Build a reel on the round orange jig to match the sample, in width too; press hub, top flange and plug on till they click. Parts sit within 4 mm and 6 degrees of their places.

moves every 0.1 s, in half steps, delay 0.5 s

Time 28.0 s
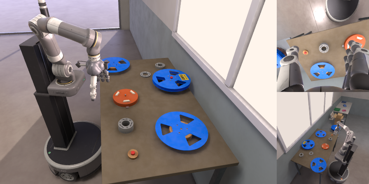C536 R444655469500600500512500599152t500408676i530590678m500590678r470590678e361587523

hold
B501500503
B505500511
B509500523
B514500534
R502500502 B518501544
R504500503 B521501553
B525501561
B528502567
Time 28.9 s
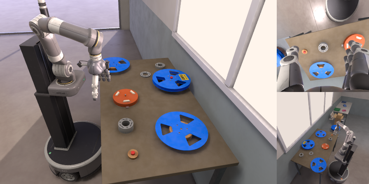C536 R447655471500600500510500600152t500408676i530590678m500590678r470590678e362587523

B529502573
B530502574
B532502576
B532502577
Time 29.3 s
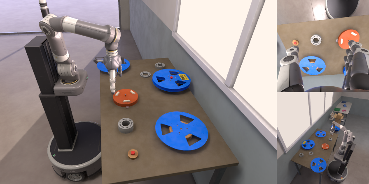C536 R468655486500600500495500600152t500408676i530590678m500590678r470590678e375587525

B531502576
B529502572
B527502567
B525502560
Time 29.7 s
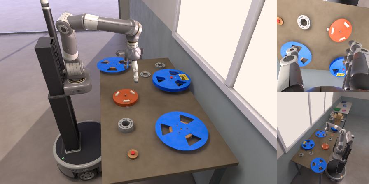C536 R495655516500600500473500596152t500408676i530590678m500590678r470590678e395587532

B522501551
B518501542
B513501534
R498500498 B509501523
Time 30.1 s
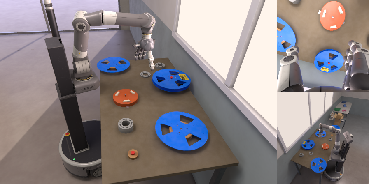C536 R515655551500600500452500588152t500408676i530590678m500590678r470590678e414587545

B505501511
R499500496
hold
hold
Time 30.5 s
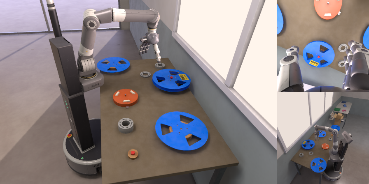C536 R523655577500600500439500580152t500408676i530590678m500590678r470590678e426587556

hold
R492510519502508500500t500505500i500495500m500495500r500495500 B500500500
R481520539504518503500t500512500i500488500m500488500r500488500
R470530564504528503500i500489500m500489500r500489500
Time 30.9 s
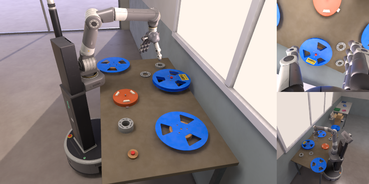C536 R524655581500600500437500578152t500408676i530590678m500590678r470590678e428587559

R462540583506534503500t500510499i500490499m500490499r500490499
R456546594508540503500t500508499i500490499m500490499r500490499
R456546598508542503500t500507500i500489500m500489500r500489500
R456548598508542501500t500506500i500488500m500488500r500488500e475488538
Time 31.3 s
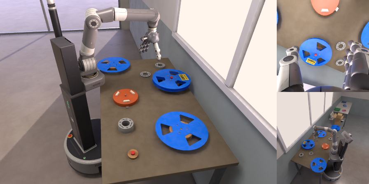C536 R523657584499600501441499580152t500411676i530587679m500587679r470587679e428586560

R453548599510542500500t500507500i500488500m500488500r500488500
R453548599510542500500t500508500i500488500m500488500r500488500
R453548599510542500500t500508499i500488500m500488500r500488500
R455548600510542500500t500509499i500488500m500488500r500488500
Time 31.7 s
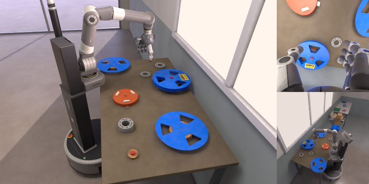C536 R516664600498600505461495592128t500422676i530574678m500574678r470574678e424584567

R454548597511542498500t500510500i500488500m500488500r500488500
R453548599511542496500t500510500i500488500m500488500r500488500
R455546600511542496500t500511500i500488500m500488500r500488500
R459544592511538498500t500511500i500495500m500495500r500495500
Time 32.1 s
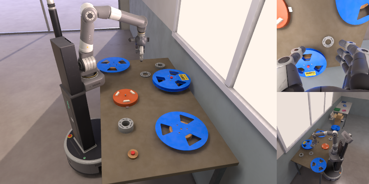C536 R505675621499599510493489599106t500430676i530559678m500559678r470559678e418581576

R462540583509534498500t500511500i500495500m500495500r500495500
R465536577507532495500t500512500i500496500m500496500r500496500
R467534571507530495500t500512500
R469532568507526495500t500503500
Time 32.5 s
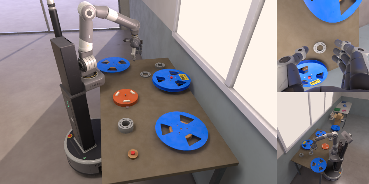C536 R495686643505599516526483595081t500440676i530545678m500545678r470545678e414580584

R472530564507526495500t500501500e538510513
R470530564505526495500t500503500i500498500m500498500r500498500e546512517
R470530564505526495500t500513498i500494499m500494499r500494499e549516523
R470530566505526495500t500505500i500501500m500501500r500501500e551520532
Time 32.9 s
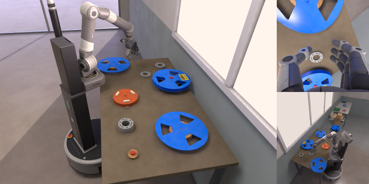C536 R485696663513597519553477582059t500454676i530537678m500537678r470537678e418581585

R469534568505528495500t500506499i500498500m500498500r500498500e553524542
R469536570505528495500t500498500i500503500m500503500r500503500e555528553
R473536558503524496500i500502500m500502500r500502500e545528553
R481536537503516496500e526520545
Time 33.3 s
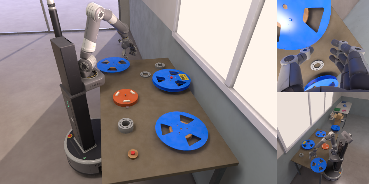C536 R479703677519596519568473568053t500458676i530535678m500535678r470535678e427583588

R490524519503508496500
hold
R500500500
hold
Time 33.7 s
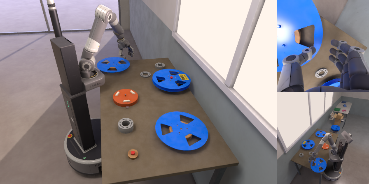C536 R472711691526595517580469552046t500464675i530534678m500534678r470534678e439588598

hold
hold
hold
R498514500
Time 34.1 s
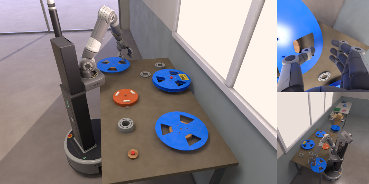C536 R470715695528595516582467547049t500463675i530535678m500535678r470535678e442591605

R496530499
R496540501
R496542499
R498534500
R500526500
R500514500
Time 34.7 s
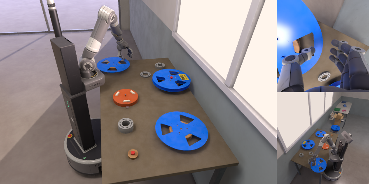C536 R470716695529594516582467547049t500463675i530535678m500535678r470535678e443592605

hold
hold
hold
R500500500500500502500
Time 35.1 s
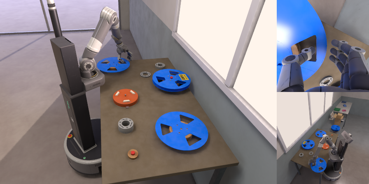C536 R469724695528595516582467547049t500463675i530535678m500535678r470535678e446594609

hold
R500500498500500500500
hold
hold
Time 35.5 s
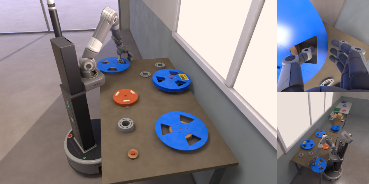C536 R469726695529594516582467547049t500463675i530535678m500535678r470535678e446595610

hold
Rt500507500i500492500m500492500r500492500
Rt500511500i500488500m500488500r500488500
Ri500489500m500489500r500489500
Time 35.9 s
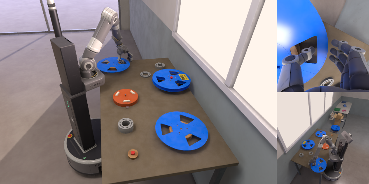C536 R469726695528595516582468547049t500463675i530535678m500535678r470535678e447595610

Rt500501500i500499500m500499500r500499500
Rt500503499i500500499m500499499r500500499
Rt500508498i500498499m500496499r500498499
Rt500511497i500496499m500495499r500496499
Rt500509497m500495498
Rt500510497i500494499m500491498r500495499
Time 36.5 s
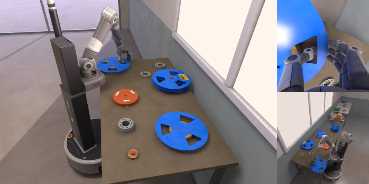C536 R469726695528595516582468547032t500471675i530526678m500526678r470526678e447595610

Rr500494499
R500498500
Rr500495499
hold
R500488500
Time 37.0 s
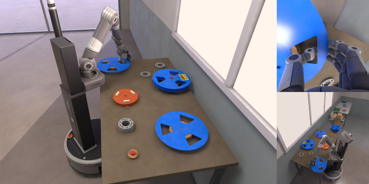C536 R469726695528595516582468547030t500473675i530524677m500527678r470524677e447595610

R502468498
R519454487
R544450470500498502500e493484450
R567462455e502490443
R580480443500498502500e509496449
R583492436500496500500e511498449
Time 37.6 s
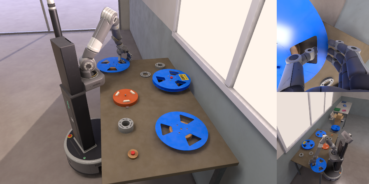C536 R469725695528595516582467547029t500473675i530523677m500526678r470523677e446595610

R580496429500496500500e509500449
R573496422e505500448
R568494417498498500500e502498445
R561494414498496500500
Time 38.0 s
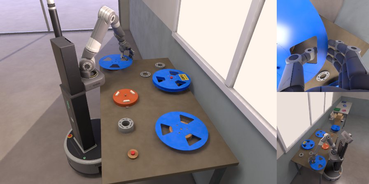C536 R478716689528595517582467548029t500473675i530523677m500526678r470523677e444591600

R557496411500496502500
R554496408
R548496403498498500500
R538496401498496500500e487502437
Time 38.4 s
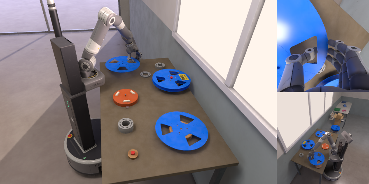C536 R496714674528594518580467550029t500473675i530523677m500526678r470523677e445591588

R531496398500496502500
R525496395
R517494395498498500500
R507494396498496500500
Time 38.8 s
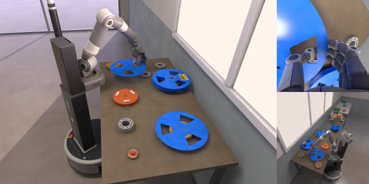C536 R507713657527595518579468552029t500473675i530523677m500526678r470523677e445590576

R501496392500496502500e462510430
R495496393500498502500e458512429
R487496394498498502500e453510436
R484496412498496502500e454508449
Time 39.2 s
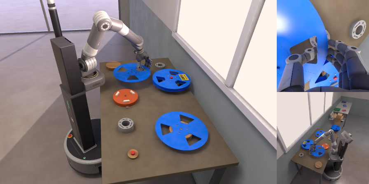C536 R517712632526595519578467554029t500473675i530523677m500526678r470523677e440591562

R483498436e464496485
R486500457e467470545
R486500463e472454588
R489496461498498502500e475460589
